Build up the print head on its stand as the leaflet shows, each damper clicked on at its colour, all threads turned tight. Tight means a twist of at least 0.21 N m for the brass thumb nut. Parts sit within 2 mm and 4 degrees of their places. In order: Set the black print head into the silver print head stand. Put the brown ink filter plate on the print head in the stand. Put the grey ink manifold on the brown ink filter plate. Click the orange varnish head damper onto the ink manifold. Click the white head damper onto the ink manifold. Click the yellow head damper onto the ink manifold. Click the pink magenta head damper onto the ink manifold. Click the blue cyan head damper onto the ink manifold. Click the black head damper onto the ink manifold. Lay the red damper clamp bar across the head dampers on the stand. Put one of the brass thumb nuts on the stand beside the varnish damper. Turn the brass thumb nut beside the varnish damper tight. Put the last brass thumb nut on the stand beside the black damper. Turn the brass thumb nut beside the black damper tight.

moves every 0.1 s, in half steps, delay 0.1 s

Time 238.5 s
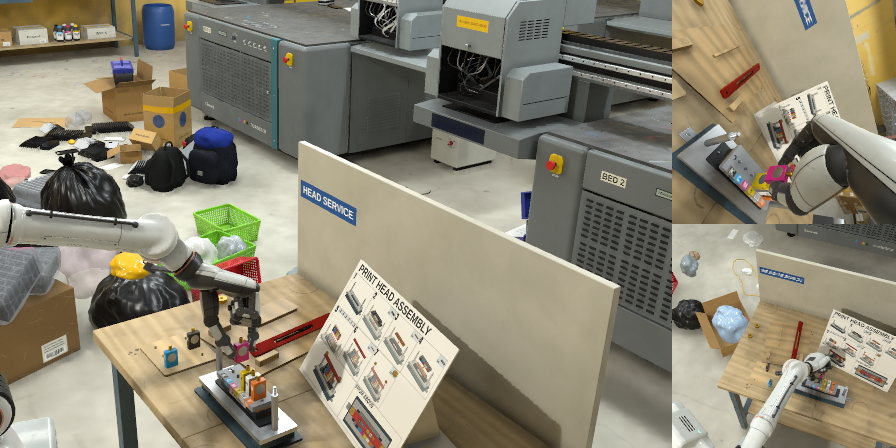C522 R459720617527589463581500559012t522542676i523587678m510564589r485561579l469560572e330639568

R497532501
R497514501
hold
hold
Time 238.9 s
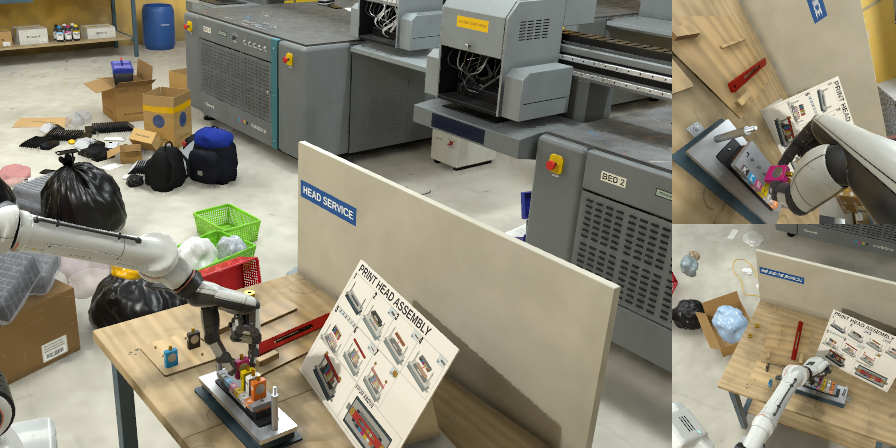C522 R459728617527589463581500559012t522542676i523587678m510564589r485561579l469560572e331639569

hold
hold
R502504501500508500500
R502506501501516498500
R502508501501514498500
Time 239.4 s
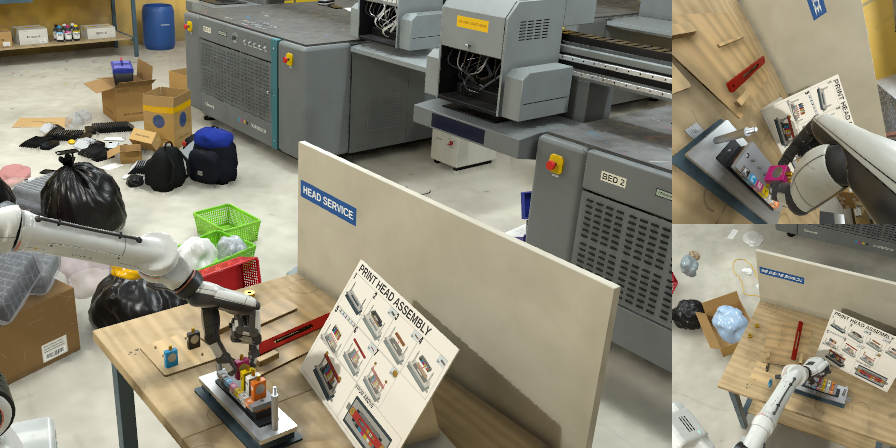C522 R459728617526589462583500555012t522542676i523587678m510564589r485561579l469560572e332638569

R502506501501510498500
R500508500
R498508499
R498512499
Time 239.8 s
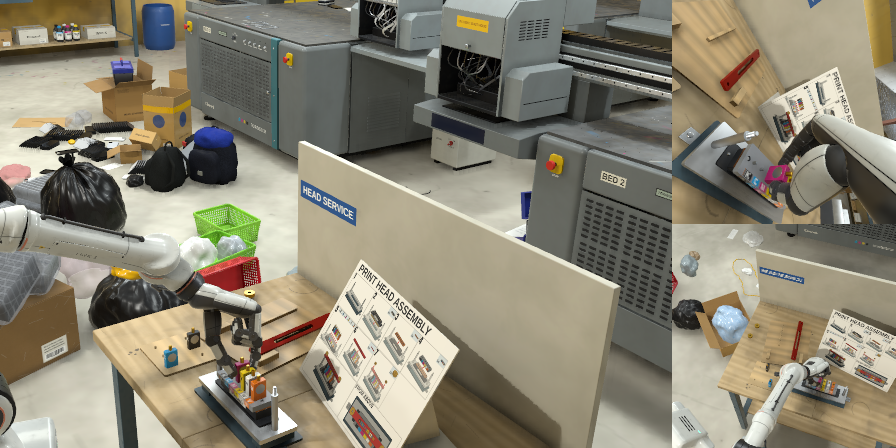C522 R459730617524589461587498550012t522542676i523587678m510564589r485561579l469560572e334638570

R500516500
R498518499
R499522497499500502500
R499526497
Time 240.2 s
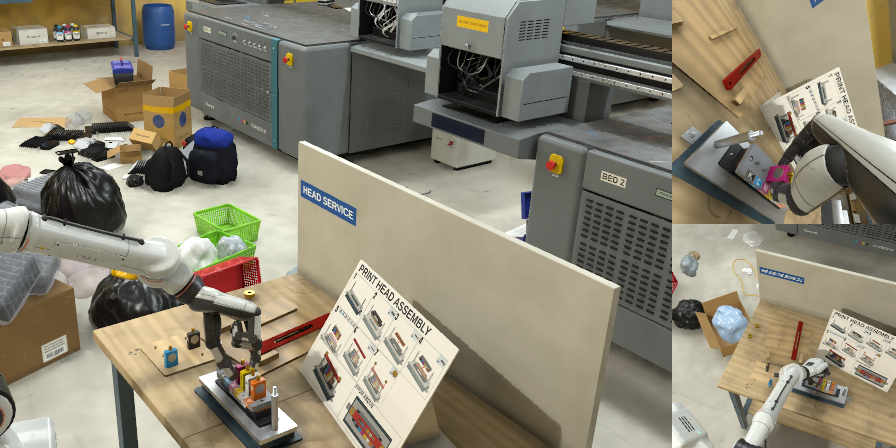C522 R459732618525589461586498550012t519543676i523587678m510564589r485561579l469560572e335638571

R497528496t505525492
R498526495
hold
R498514495499490502500
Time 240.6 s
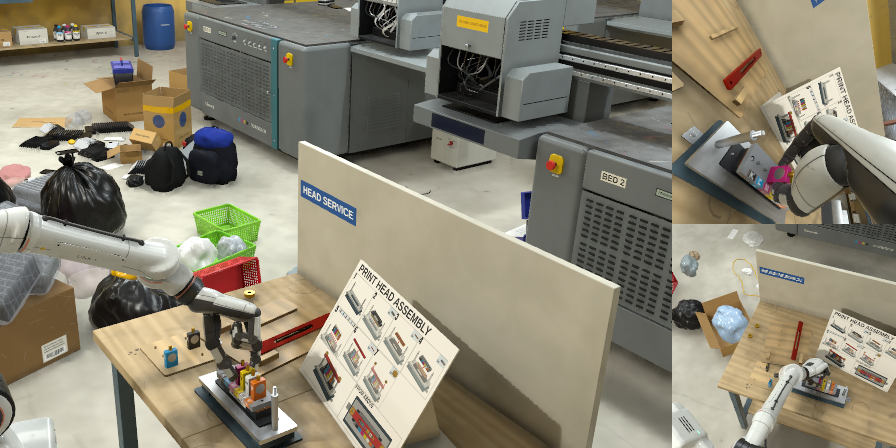C522 R459732618525588461586498550012t518542676i522587677m510564589r485561579l469560572e335638571

R498502495499480502500
R498496495501486503500
R499492497
R500492500
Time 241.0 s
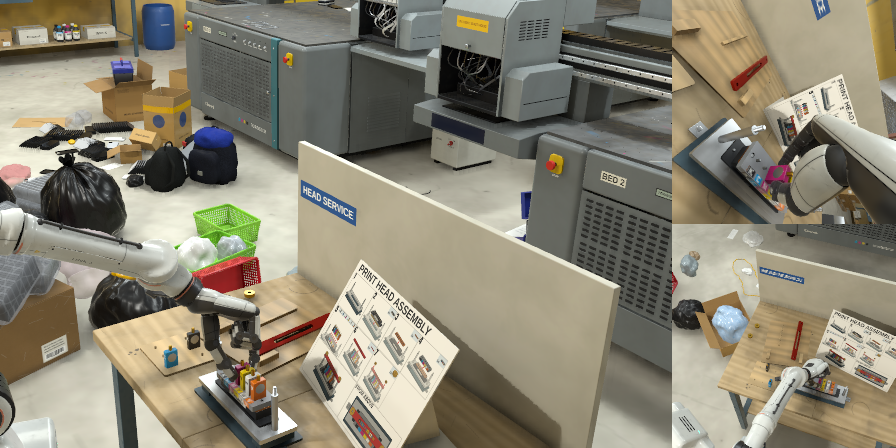C522 R459732617528589463582499558012t521542676i523587678m510564589r485561579l469560572e333639570

Rt501525492
hold
R498496499
hold
hold
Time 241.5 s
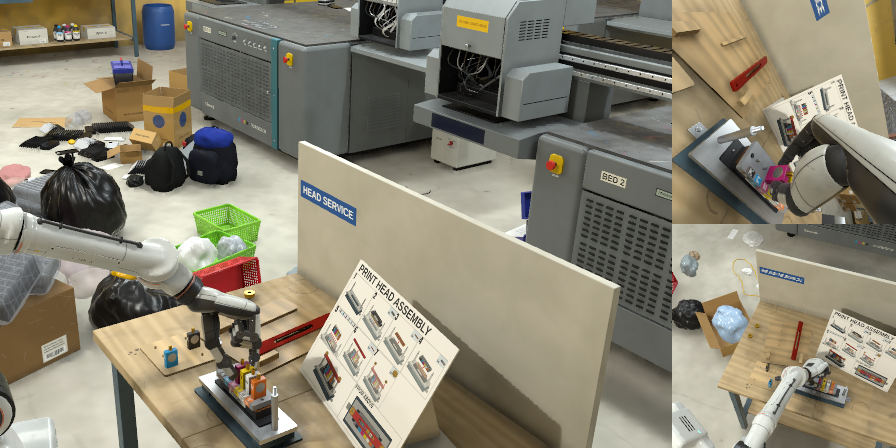C522 R459731617528589463582499558012t521542676i523587678m510564589r485561579l469560572e332638570

hold
Rt500513497i501487496
Rt500501500i500499500
Rt500499500i500501500
Rt500499500i500502500
R500486500t500498500i500502500
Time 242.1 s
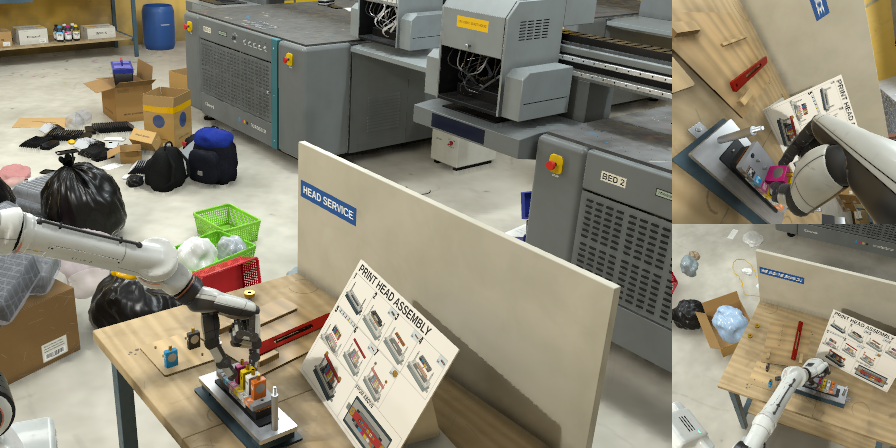C522 R459731617528589463582499558014t521541676i522589678m510564589r485561579l469560572e332638570

R500470500t500498500i500502500
R494450503t500493500i500508500m500498506r500497504l501497503
R484436512m500499506r501496505l500498504
R463434532t500497500i499506500m499498512r500497510l501497508
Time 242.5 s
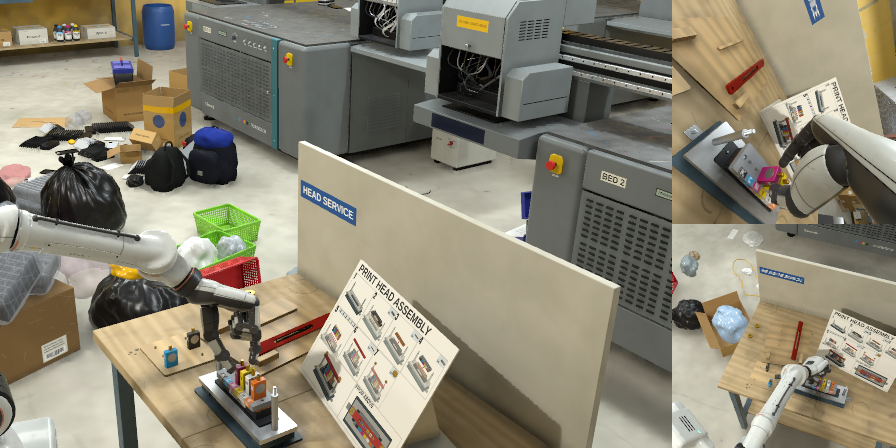C522 R459725618528589463581499558019t521538676i522593678m510563590r485560580l469559573e330639568

R439446551499500502500m499499510l501499504
R424466566m500500504r500499505l502497505
R420486570m500500503r500500503l501499504
R418502570m500500503r500500503l501500505
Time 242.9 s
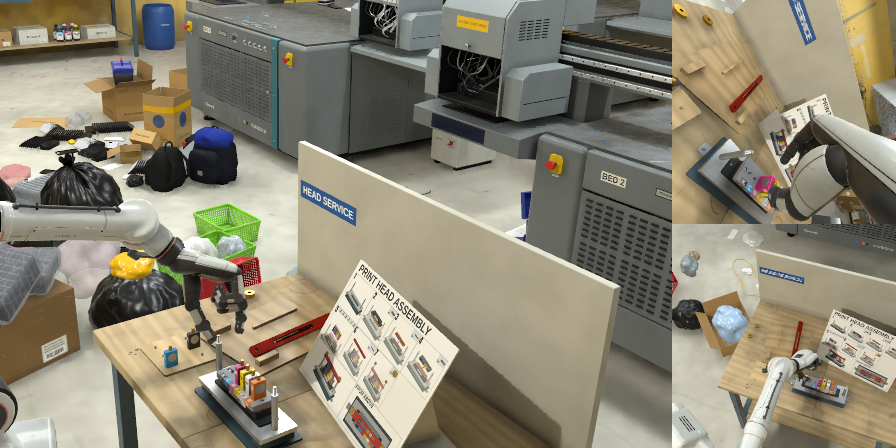C522 R447713628528588463581498558024t521534676i522599678m509561602r486557590l470556580e326640563

R417514571m500500503r500500503l500500502
R420526570500500504500m500501503r500500502l500500502
R421538567
R426550563
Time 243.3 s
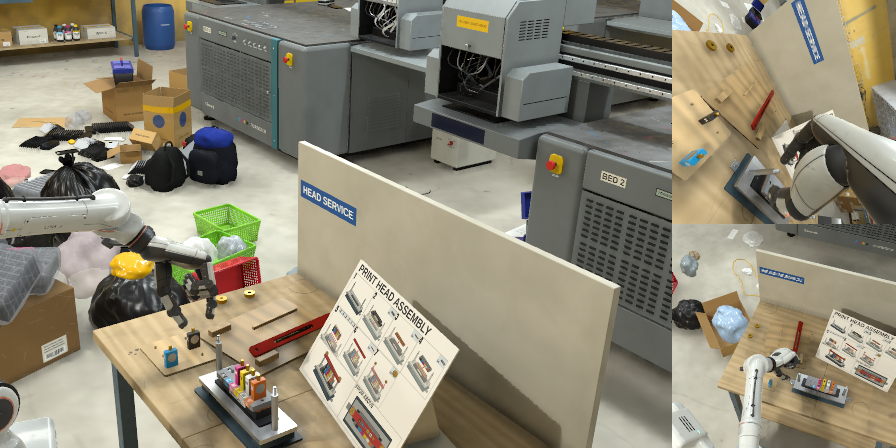C522 R429715644529588463581498558024t521534676i522599678m509561604r486557593l470555584e330640560

R431560556
R448572543500498504500
R464578529
R484566514
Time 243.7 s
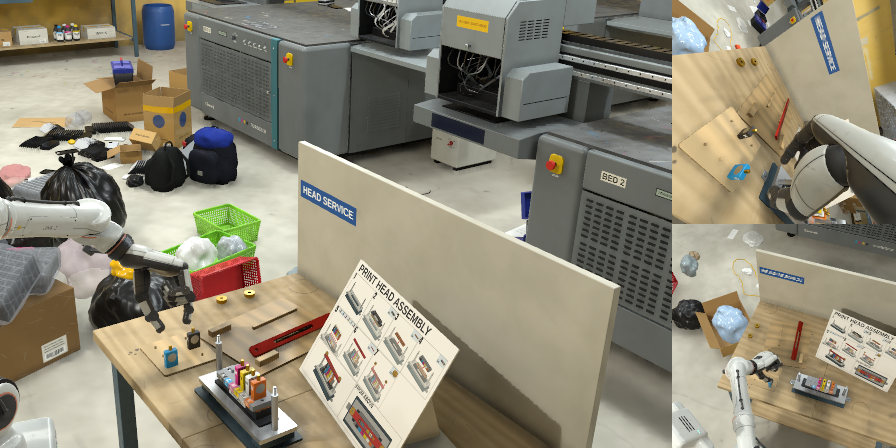C522 R414728657528588463581499559025t521534676i522599678m509562605r486557594l470555585e336638566

R495548502
R499524497
hold
hold
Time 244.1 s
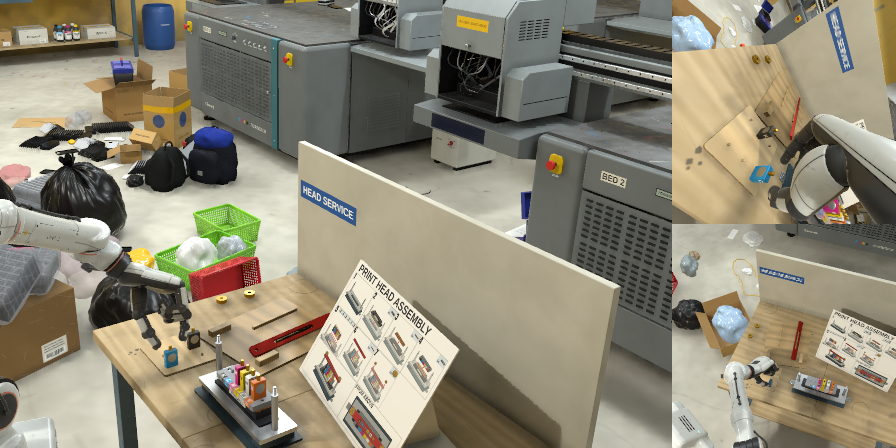C522 R412739659527589463581500559025t521534676i522599678m509562605r486557594l470555585e338638570

R501500498
hold
hold
hold
R501518498
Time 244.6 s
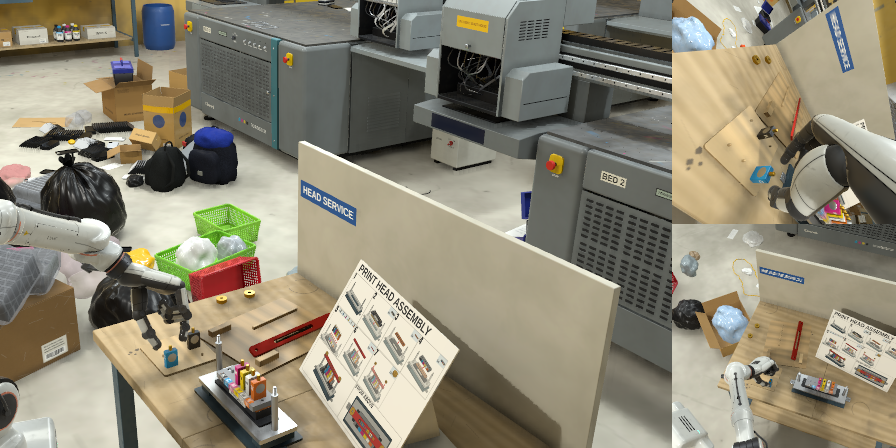C522 R412739659527589463581500559025t521534676i522599678m509562605r486557594l470555585e338638570

R501538498
R501548498
R499542497
R499526497
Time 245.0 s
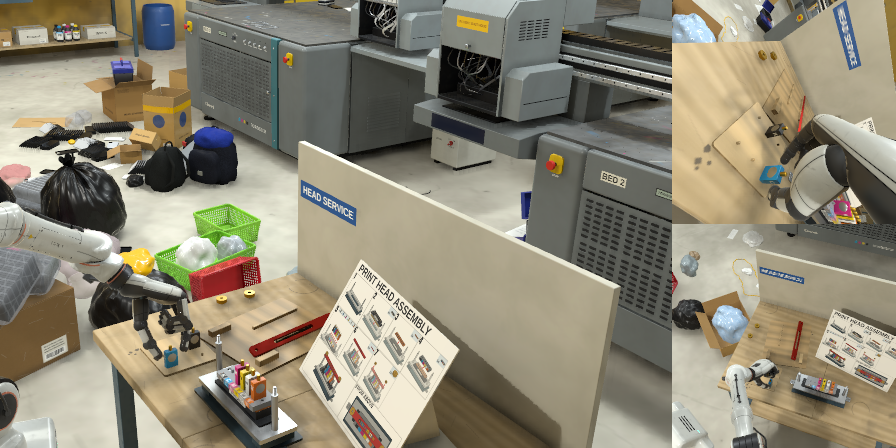C522 R412747659527589463581500559025t521534676i522599678m509562605r486557594l470555585e339638574

hold
hold
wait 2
Rt501504500i500494500
hold
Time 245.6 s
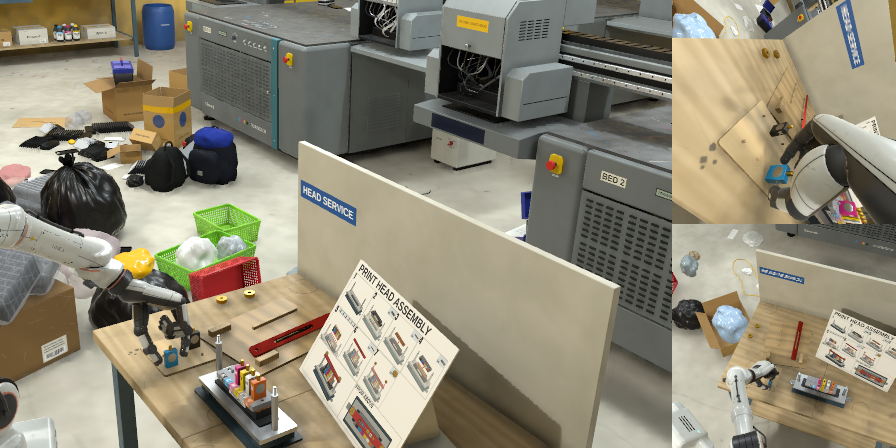C522 R412749659527589463581500559025t521534676i522599678m509562605r486557594l470555585e339638575

Ri500494500
Rt500503501i500494500
Rt500503501i500494500
Rt500504500i500494500
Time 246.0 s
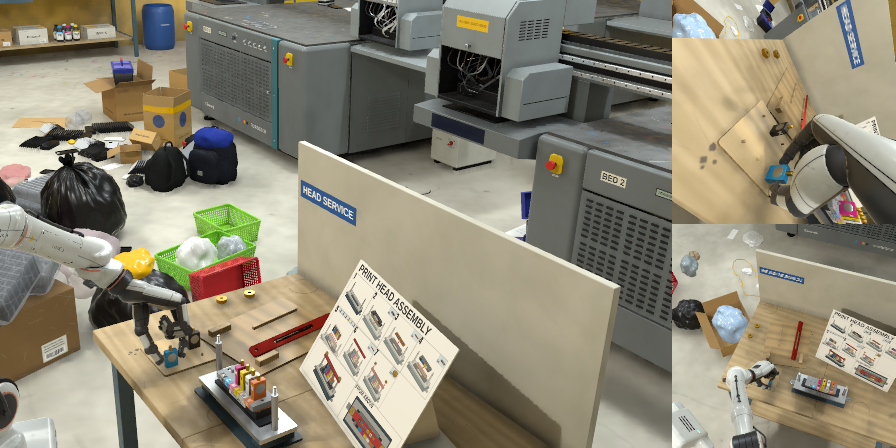C522 R412749659527589463581500559017t522539676i522592678m509562605r486557594l470555585e339638575

Rt500506500i500498500
Rt500506498i501494498
Rt501515496i503483495m500500496r500501497l501501497
Rt502524492i504474491r500500496l501501496
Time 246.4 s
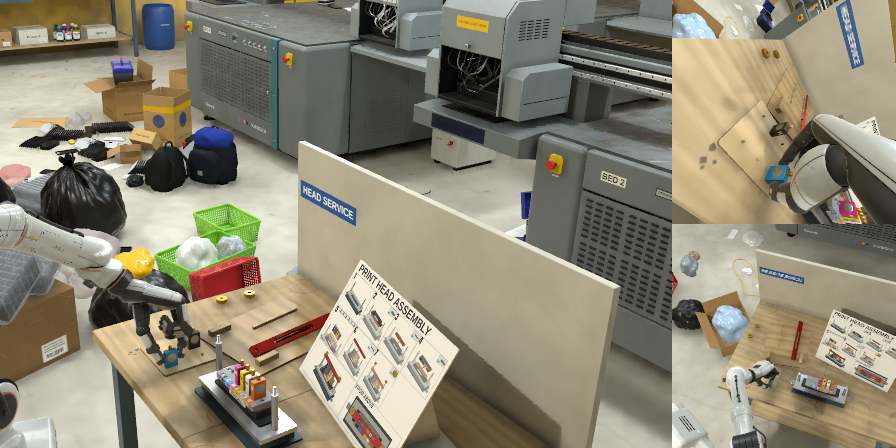C522 R412749659527589463581500559013t522542677i522589679m509562606r486557594l470555585e339638575

R501492498t502528491i504472490m500499495r500500496
R500478500i504472490m500500495r500500496l501501496
R503460495r500500496
R510446490m500500496r500501496l501501497
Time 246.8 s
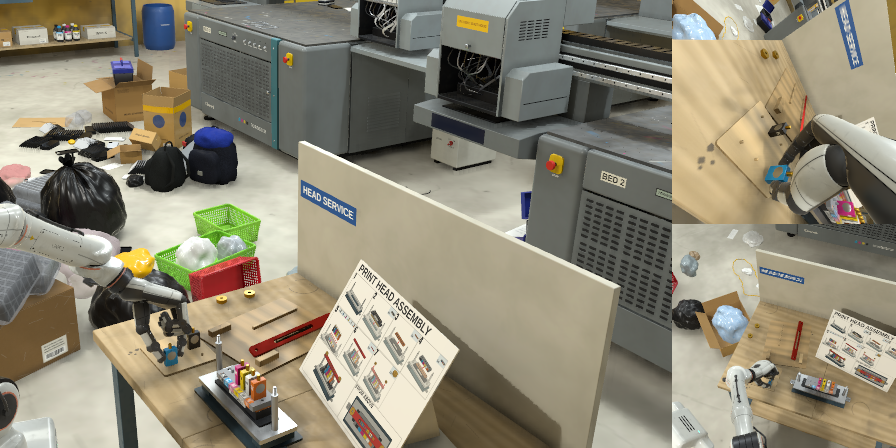C522 R412747659527589463581500559011t521543676i522587678m509562600r486557589l470556580e339638574

R525432479m500500496r500501496l500501497
R541420465
R553418451m500500496r500501496l500501497
R559422448m500500496r500501496l500501497
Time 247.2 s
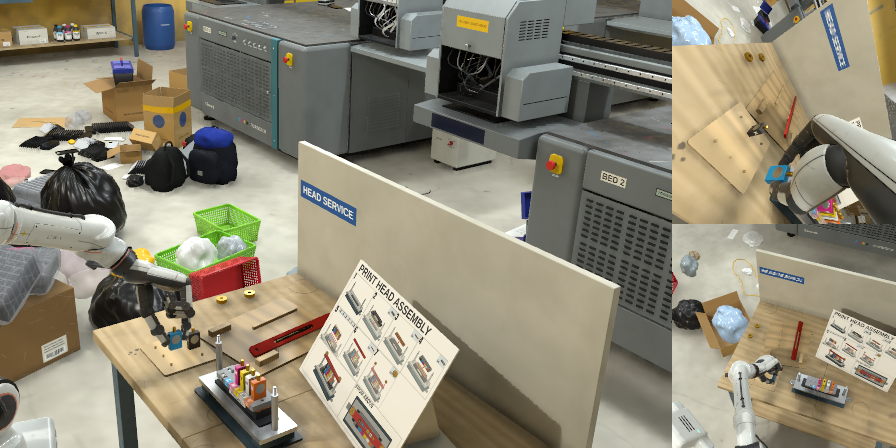C522 R418733654527589463581500559011t521543677i522587678m509562595r486558584l470558576e335638566

R563426445
R567432443m500501497r499502498l500501498
R569438439
R571444438
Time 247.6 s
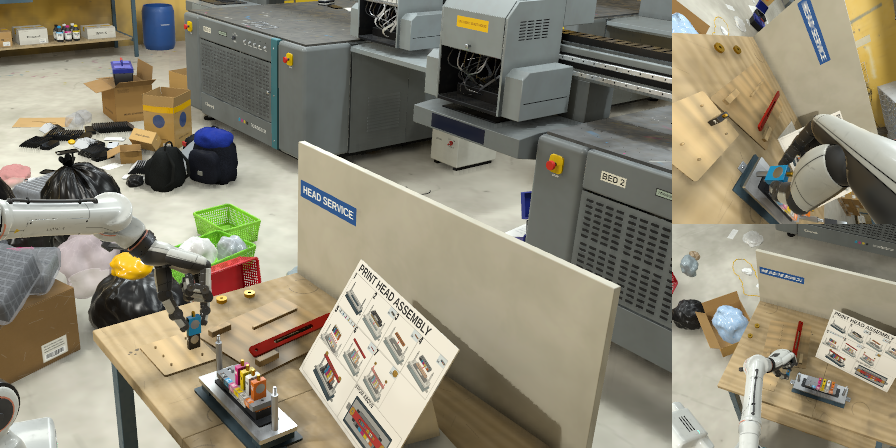C522 R431717642526589464581500559011t521543677i522587678m510563591r486559581l469559573e330639561

R575456436
R580474431
R569508439
R552546453500502496500
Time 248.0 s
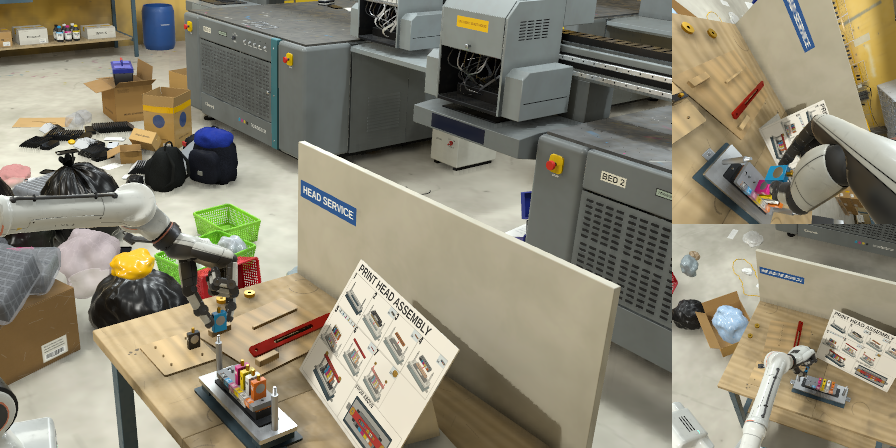C522 R448707628526589463581501559011t521543677i522587678m510564590r486560580l469559573e327639564

R531572471
R514578487
R501568498
R497554501
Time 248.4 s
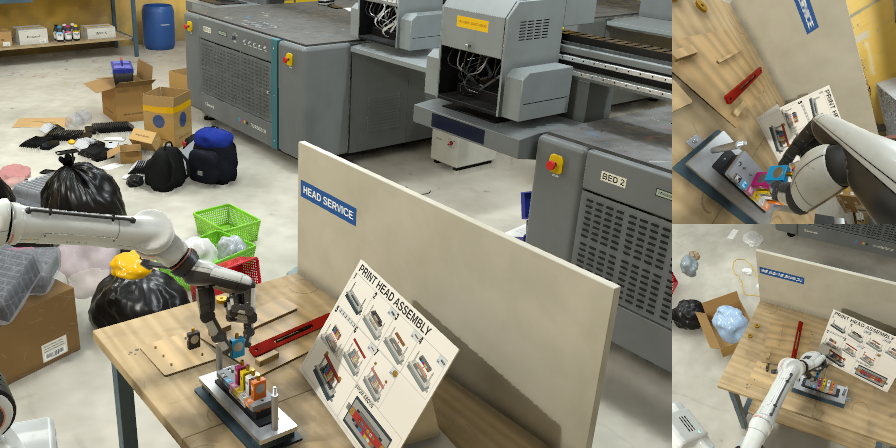C522 R456720621526589463581500558011t521543677i522587678m510564590r486560580l469559573e330639568

R497534501
hold
R498502499
hold
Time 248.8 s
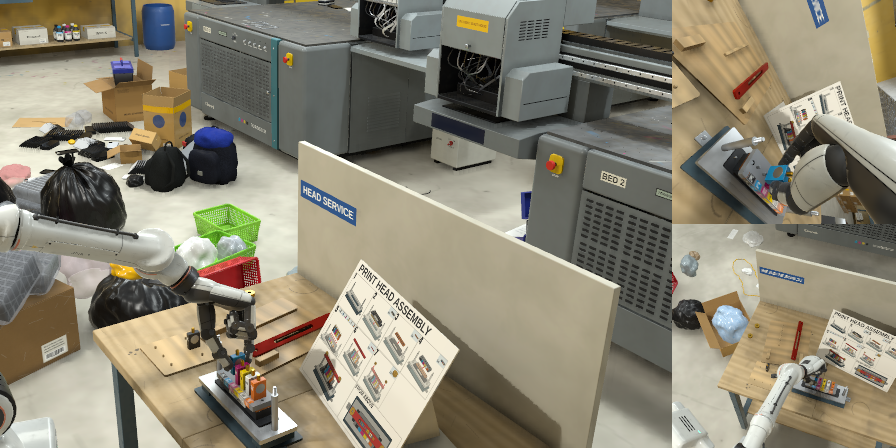C522 R456728621527589463581500558011t521543677i522587678m510564590r486560580l469559573e332639569

R498500499
R498500499
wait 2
R499504502502508501500
R499510502502514501500
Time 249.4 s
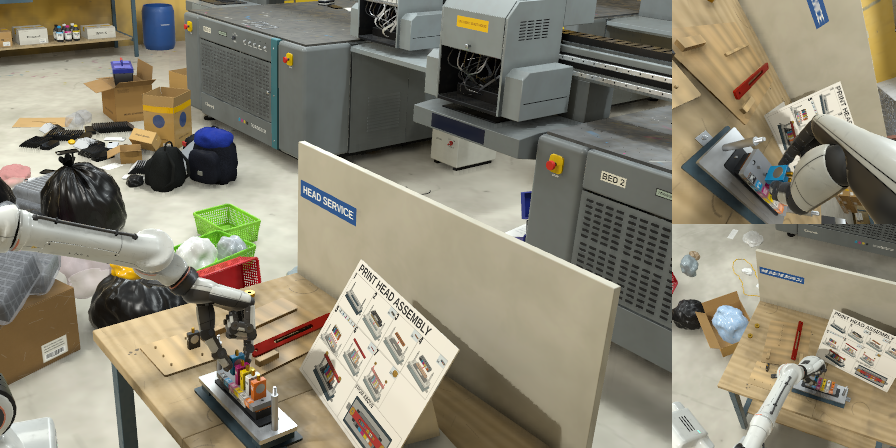C522 R456728621527589463582499558011t521543677i522587678m510564590r486560580l469559573e331639568

R499512502502510501500
R500512500
R499514497
R499518497t504527491m500501499r500501499
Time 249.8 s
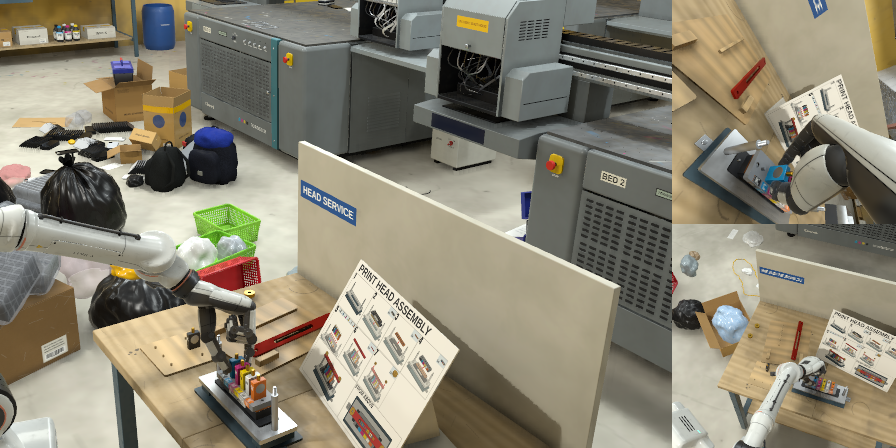C522 R456731622524590463585499553011t521543677i522587678m510564590r486560580l469559573e334638570

R498518499
R498524499
R499528497
R497530496t506527492
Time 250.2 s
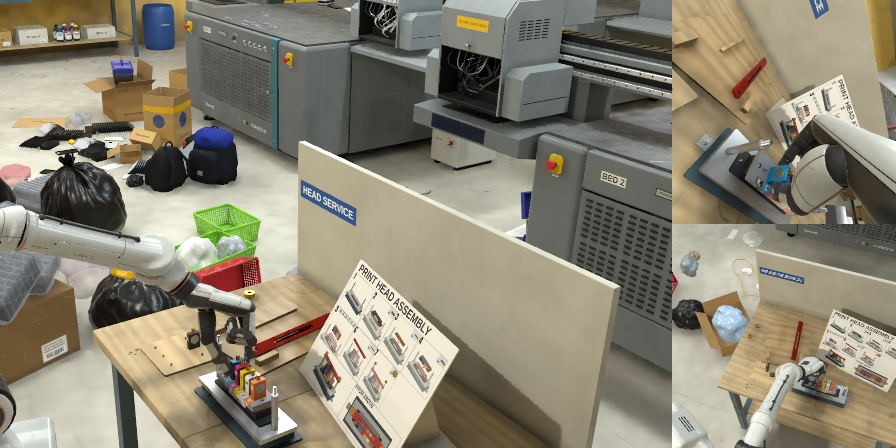C522 R456732622525589463585498553012t518543676i522587678m510565589r486561580l469559572e334638570

R497530496
R498526495
R498516495498490504500
R498504495498482504500
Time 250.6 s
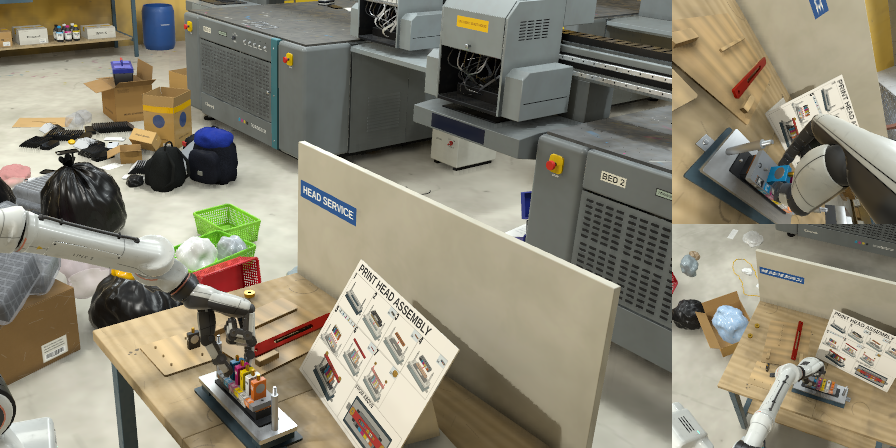C522 R456732622526589463584498554012t518543676i522587678m510565589r486561580l469559572e334638570

R498498495501486503500
R499494497
R498494499t502527491
hold
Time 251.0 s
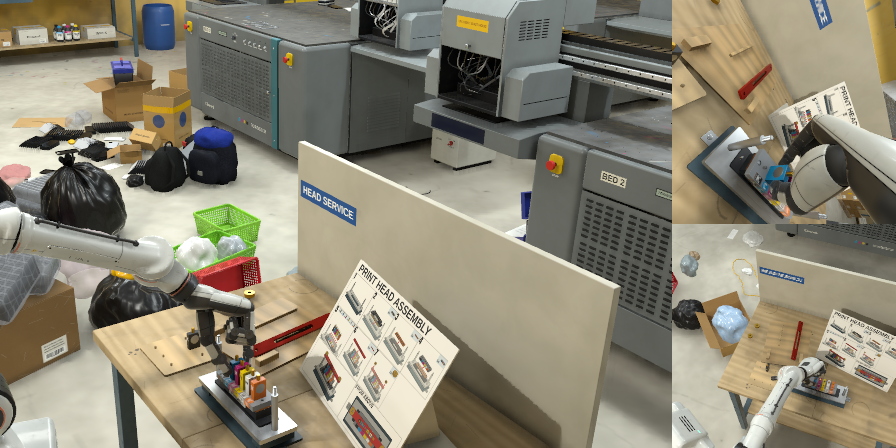C522 R456732622527589465580499560012t521543676i522588678m510565589r486561580l469559572e332639569

hold
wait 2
R500498500t500514497i502485496
Rt501500500i500499500
Rt500499500i500501500
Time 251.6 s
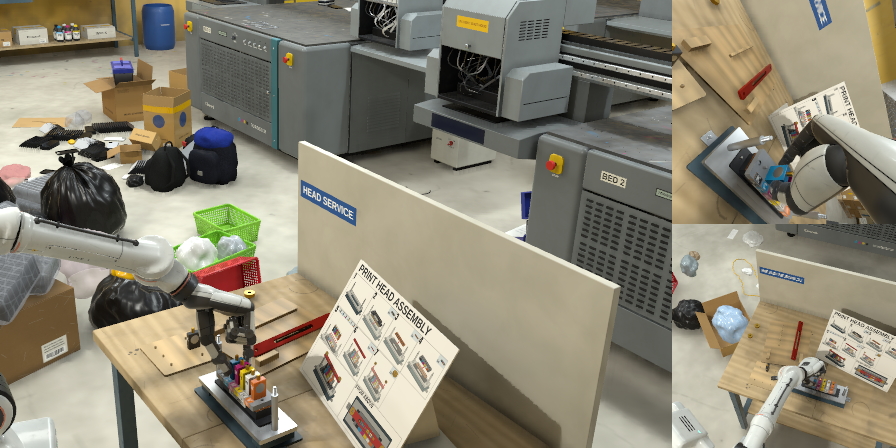C522 R456731622527590465580499560012t521543676i522588678m510565589r486561580l469559572e332638569

Rt500499500i500501500
R499488497t500499499i500502499
R498474499t500498499i500502499
R496456503t500492500i500510499m500497504r500498505l501498503
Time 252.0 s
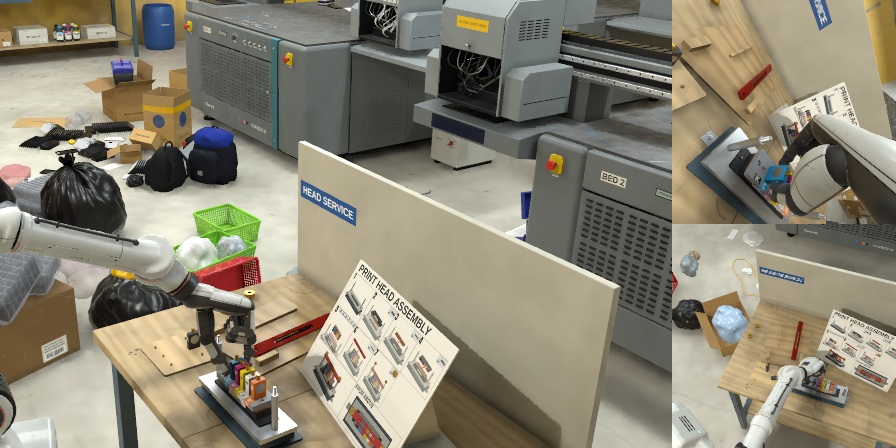C522 R456731622527589465580499560016t521540677i522590679m510565589r486561580l469559572e331639569

R494446511m500499505l501496505
R481446531t500496500i500506500m499498511r500496506l501497508
R466452555r500498507l500499504
R456470574t500501500m499500509r500499506l500500503
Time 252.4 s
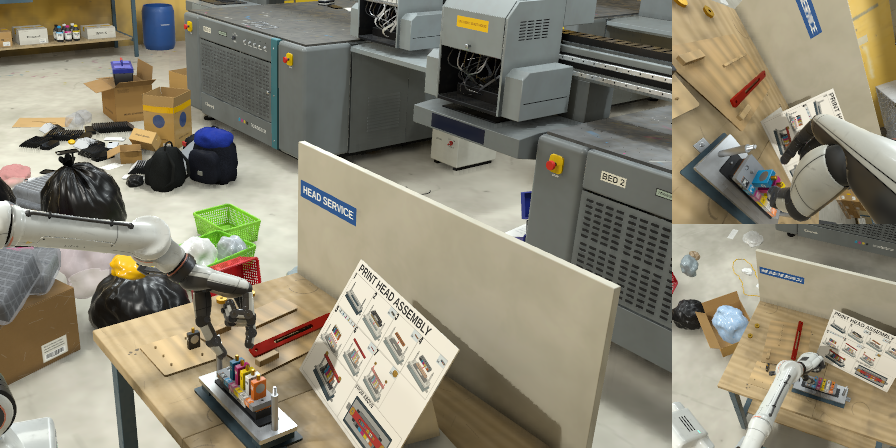C522 R454720625528590465580499560026t521533676i522600678m510563595r486558585l469556578e329639567

R451488583497502501500m500499505r500500506l501500502
R450504586m500500503r500500503l501499503
R450512585m500500502r500500503l501500502
R450518582l500500503
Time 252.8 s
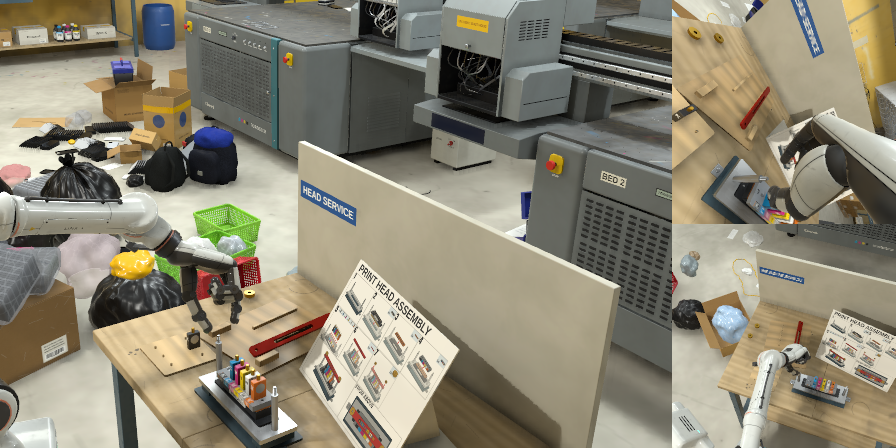C522 R443716643528589464581499559025t521534676i522600678m509561604r486557592l470555582e333638567

R450522582
R452528581
R453534579
R454540578499500502500
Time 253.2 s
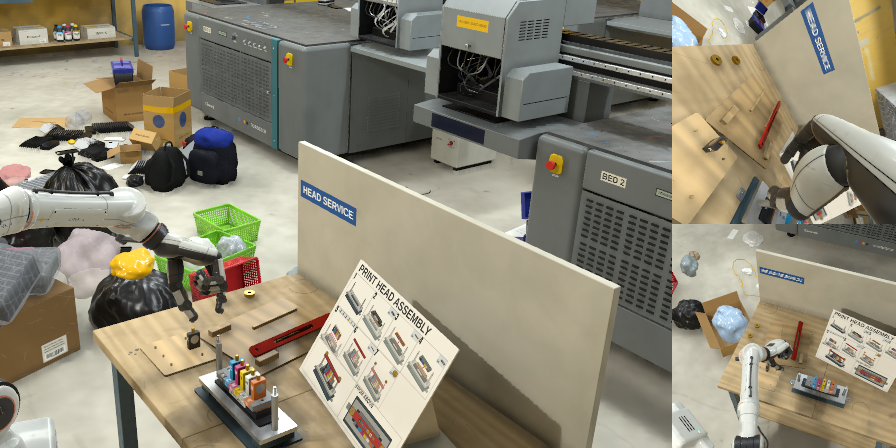C522 R433721661528589463581499559025t521534676i522600678m509561605r486557594l469555584e340638575

R455544571
R465550558
R475550539
R486546518
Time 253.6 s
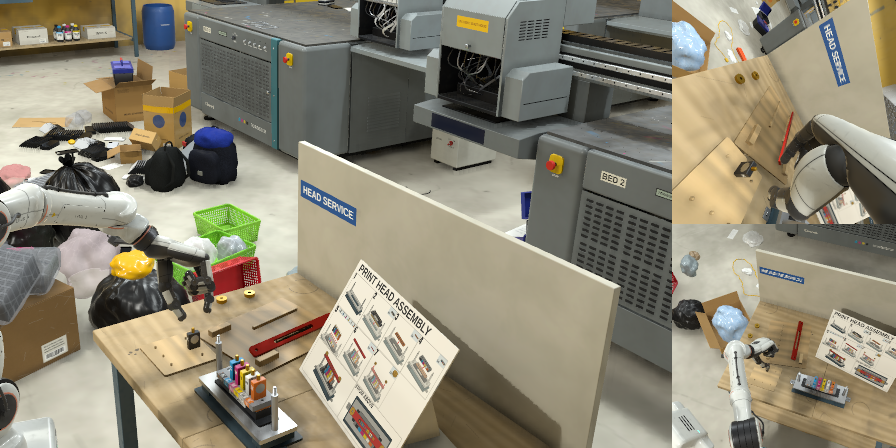C522 R423731677527589462581500559025t521534676i522600678m509561605r486557594l469555584e344639587

R496534503
R501518498
hold
hold
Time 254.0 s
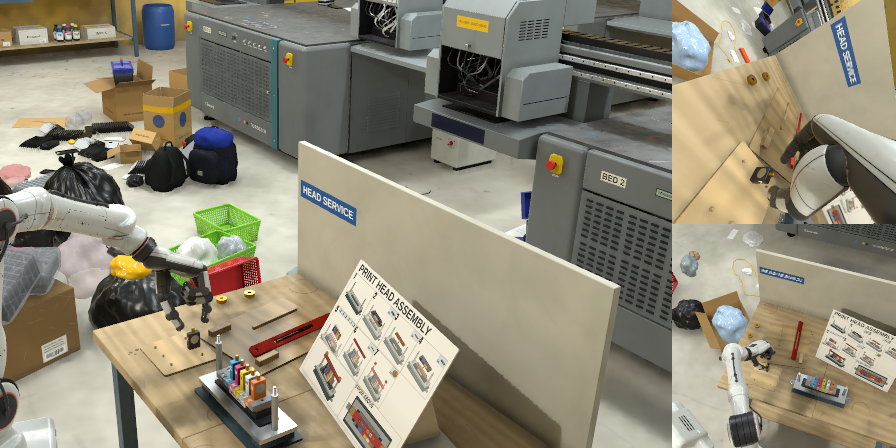C522 R422739680527589463581500559025t521534676i522600678m509561605r486557594l469555584e346640591

R499498497
hold
hold
R500518496
R501538494
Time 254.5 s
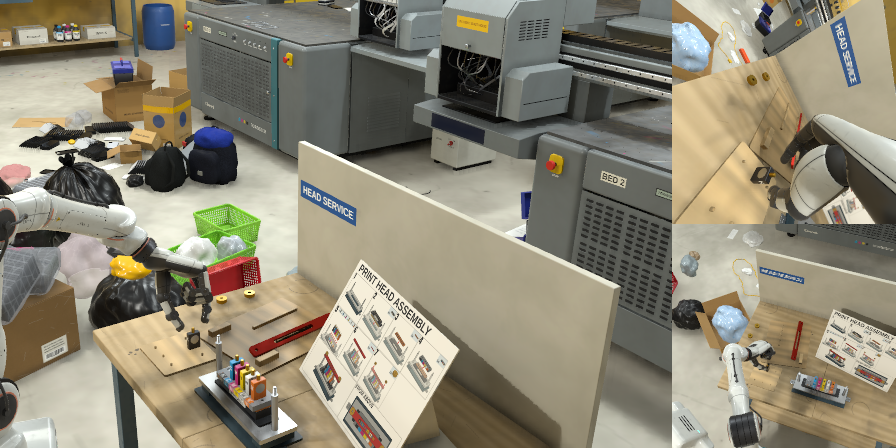C522 R422739680527589463581500559025t521534676i522600678m509561605r486557594l469555584e346640591

R503548495
R501540498
R499524497
hold
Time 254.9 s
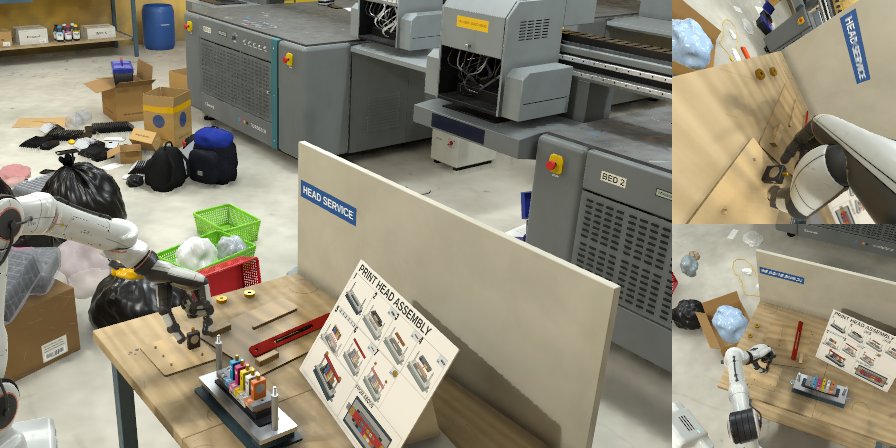C522 R422748680527589463581501559025t521534676i522600678m509561605r486557594l469555584e347641594

R499498497503500499500
hold
hold
hold
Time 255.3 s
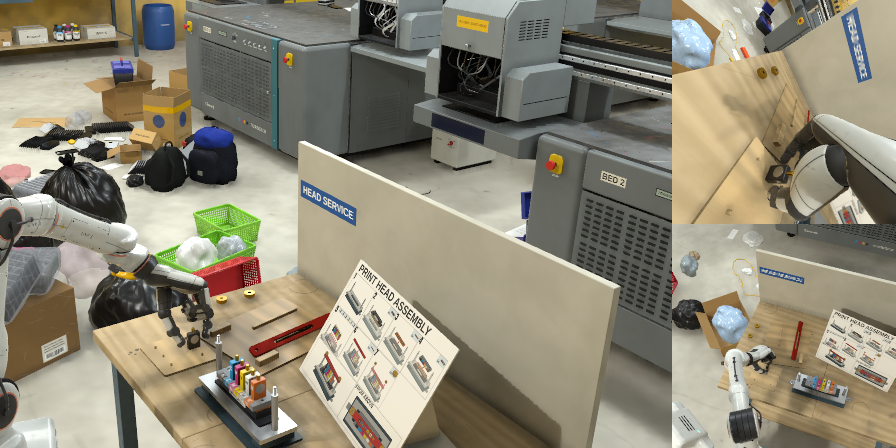C522 R422749680527589464581500559025t521534676i522600678m509561605r486557594l469555585e347641594

Rt500502500i500498500
Rt500504500i500496500
Rt500504500
Rt500504500i500496500
Rt500503500i499496500
Rt500503500i499496500
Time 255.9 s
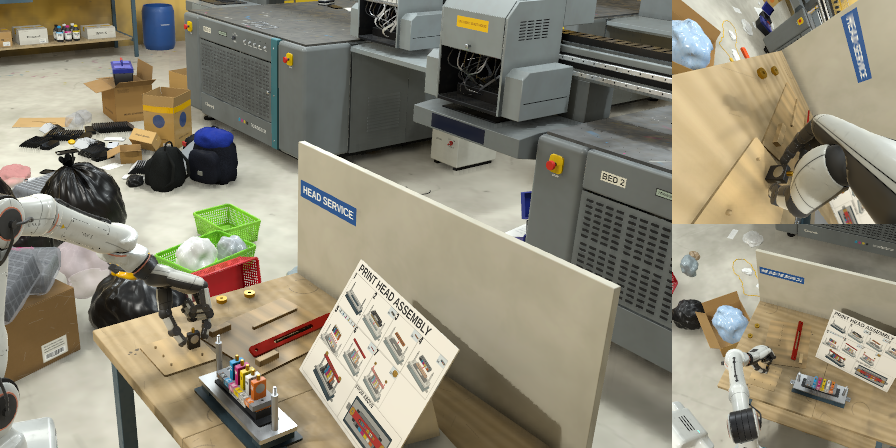C522 R422749680527589464581500559019t522538676i522596678m509561605r486557594l469555585e347641594

Rt500503500i500495500
Rt500503500i500495500
Rt499504500i500495500
Rt500499500i500499500
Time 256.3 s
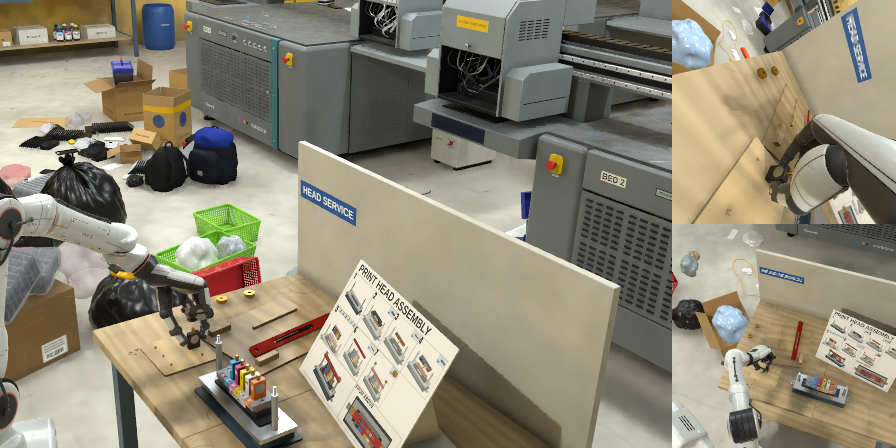C522 R422749680527589464581500559013t522542676i522592678m509561605r486557594l469555585e347641594

Rt500509498i501490497m500500499r500500498l501500499
Rt502519494i503480493m500500496r500500496l501501496
R501496498t503527491i504474490m500500495r500500496
R501484498i504475491m500500495r500500496l501501496
